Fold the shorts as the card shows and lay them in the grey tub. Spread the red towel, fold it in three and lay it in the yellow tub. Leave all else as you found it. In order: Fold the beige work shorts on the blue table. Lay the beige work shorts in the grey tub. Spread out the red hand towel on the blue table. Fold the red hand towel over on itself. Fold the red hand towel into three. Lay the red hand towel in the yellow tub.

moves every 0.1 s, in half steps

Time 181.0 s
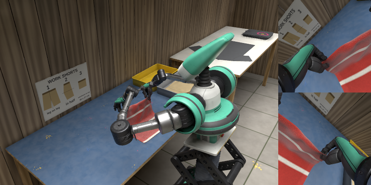C530 R513726621500600500418500558002t517535625i522551626m506553625r488547621l472549609e609707636 L475726578500600500568500427002t516467625i521451625m502451626r488453622l473415610e480686476

R495516505 L495518503
R489514510499500498500 L489514510499500498500
R484510512497500497500 L486510513497500497500
R481510516497500495500 L481508516495500497500
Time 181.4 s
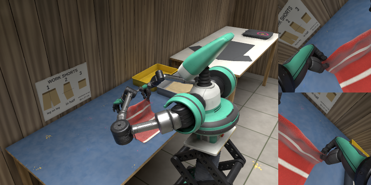C530 R510729623502600498418503558002t517535625i522551626m506553625r488547621l472549609e607708636 L473729581502600498568497427002t516467625i521451625m502451626r488453622l473415610e480687478

R481510516497500495500 L479510517495500497500
R479508517497500495500 L479510517497500495500
R477508517497500495500 L479508517497500495500e497494520
R476508519495500495500 L476508519495500497500
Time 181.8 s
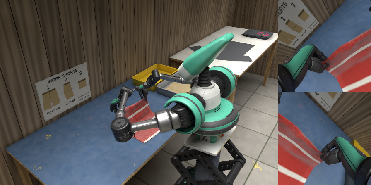C530 R506732627507600496419508558002t517535625i522551626m506553625r488547621l472549609e603707635 L468731584506600495568493427002t516467625i521451625m502451626r488453622l473415610e479687482

R476508519495500495500 L476508521495500497500
R476508521495500495500 L476508521495500495500
R476510521495500495500 L476508519495500495500
R476510521495500495500 L476508519495500495500
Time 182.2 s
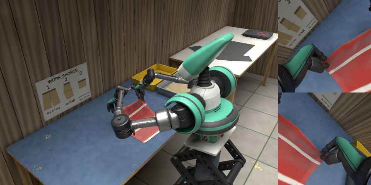C530 R501734631511599492419514557002t517535625i522551626m506553625r488547621l472549609e597706634 L463734588510599491567487427002t516468625i521451625m502451626r488453622l473415610e479687489

R476510521496500493500 L476510519493500494500
R476512521496500493500 L476512521493500494500
R476512519496500493500 L476514521493500494500
R476514519495500495500m499489495 L476514519493500496500
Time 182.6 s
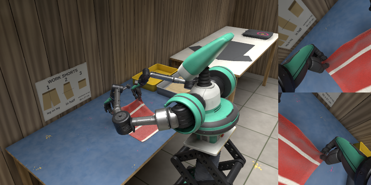C530 R495736635517598488420521556002t517535625i522551626m506553625r488547621l472549609e591705632 L458736593514598485567480428001t516468625i521451625m502451626r488453622l473415610e480688496

R476512519495500495500 L479512517493500494500
R479514517496500493500 L479514517493500494500
R479514515496500493500 L479514517495500495500
R481516516495500495500t504543477 L481514516495498497500
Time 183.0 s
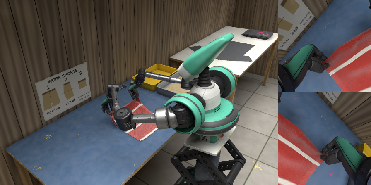C530 R491740639523596484421527555002t517535625i522551626m503552625r488547621l472549609e584703629 L453740596519596481566473429001t516468625i521452625m502451626r488453622l473415610e481688505

R481516516497502495500 L482514514495498497500
R482514514497502495500 L484516514495500497500
R484514512497500495500 L484516512497500497500
R486514513497500495500 L487514511497500497500
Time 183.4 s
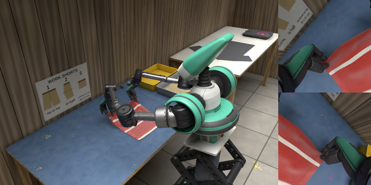C530 R487743642526595482423532555002t517535625i522551626m503552625r488547621l472549609e579701627 L450743599522595477565469431001t516468625i521452625m502451626r488453622l473415610e484688512

R487514511 L489512510497500497500
R490514508499500498500 L490512508497500497500
R492512506499500498500 L492512508
R492510506 L492512506498500499500
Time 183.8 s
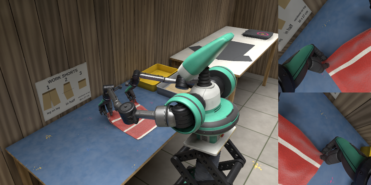C530 R485746643528594480423535554002t517535625i522551626m503552625r488547621l472549609e574699624 L448746601524594476564466431001t516468625i521452625m502451626r488453622l473415610e486688518

R494508507 L493510504498500499500
R497504503500500500500
hold
hold
hold
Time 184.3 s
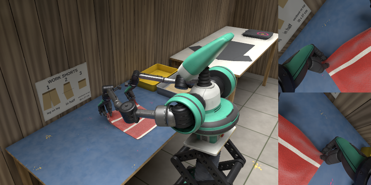C530 R485747644528594480423535554002t517535625i522551626m503552625r488547621l472549609e573698623 L447747601524594475564465432001t516468625i521452625m502451626r488453622l473415610e487688520

R500500500
hold
Rt503539480i497478489m501491495r500502501l500502500 Lt504462482i497519490m503510494r500498500l500502500
Rt501521491i499495497m501501498r499509501l499509501 Lt502478491i499505497m502500497r498489502l500507500
